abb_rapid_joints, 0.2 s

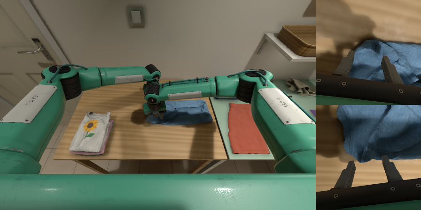R joints 76 15 -103 95 74 -76 74, 514 13 62, 0 -3 -100, 16 -99 3, 56. L joints 78 13 -102 72 -95 71 60, 647 22 60, -1 -3 -100, 0 -100 3, 56. Torso joints 670. Base. Head 0 53. Camera 131 0 692, 60 0 -80, 0 -100 0
T_ROB_R: MoveAbsJ [76.5,14.7,-103.3,94.8,74.4,-76.5,74.4], vmax, fine, tool0;
T_ROB_R: g_MoveTo 55.7;
T_ROB_L: MoveAbsJ [78.4,13.5,-102.5,71.7,-94.9,71.0,60.1], vmax, fine, tool0;
T_ROB_L: g_MoveTo 56.3;
Set_torso [669.9];
Set_base [0.0,0.0,0.0];
Set_head [-0.1,52.8];

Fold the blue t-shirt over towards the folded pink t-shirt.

T_ROB_R: MoveAbsJ [76.4,14.5,-103.3,94.6,74.1,-76.4,75.0], vmax, fine, tool0;
T_ROB_L: MoveAbsJ [78.3,13.4,-102.4,71.2,-94.6,71.2,59.4], vmax, fine, tool0;
Set_head [-0.2,52.8];
